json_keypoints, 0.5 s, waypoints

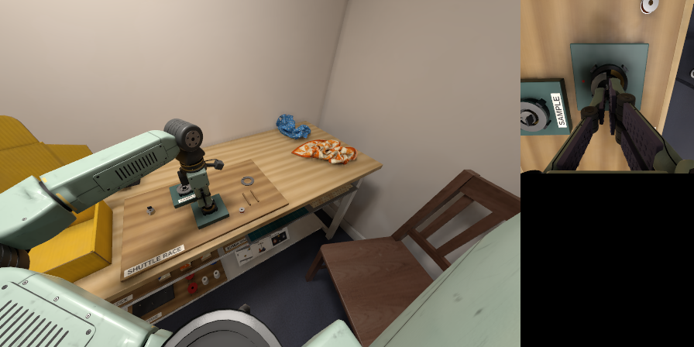R 663 -61 82, 0 0 -100, -100 0 0, 4. Base. Camera 230 -41 538, 66 -36 -65, -48 -88 0
{"arm": {"points": [662.3, -61.3, 202.2, 674.6, -60.9, 82.3, 650.8, -60.9, 82.2]}, "base": [0.0, 0.0, 0.000]}

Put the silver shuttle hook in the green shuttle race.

{"arm": {"points": [659.4, -61.0, 189.4, 669.9, -60.7, 69.4, 649.9, -60.8, 69.3]}, "base": [-0.2, 0.1, 0.000]}
